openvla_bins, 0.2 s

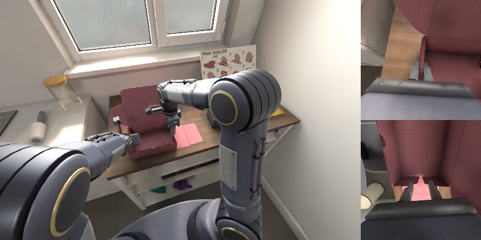R -44 44 670, 0 68 74, -37 -69 63, 40. L -241 101 657, -19 11 98, 96 -21 21, 9. Base. Head -18 47. Camera 1357, 0 -68 -73

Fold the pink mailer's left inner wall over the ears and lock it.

135 115 121 127 140 141 95 128 134 134 128 128 128 16 128 128 128 128 128
